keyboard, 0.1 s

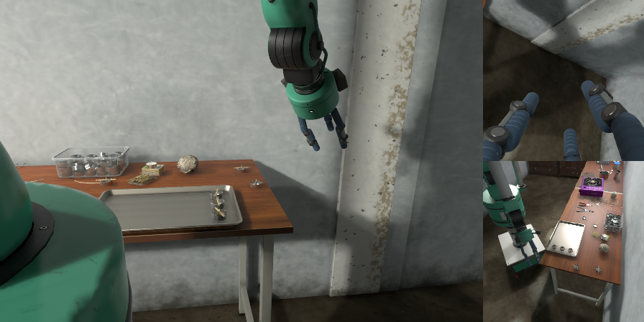R 221 174 803, 42 71 57, 17 -68 72, 61. Camera 385, 0 28 96, 100 -1 0

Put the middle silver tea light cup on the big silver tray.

> a15 f7 w21 j1
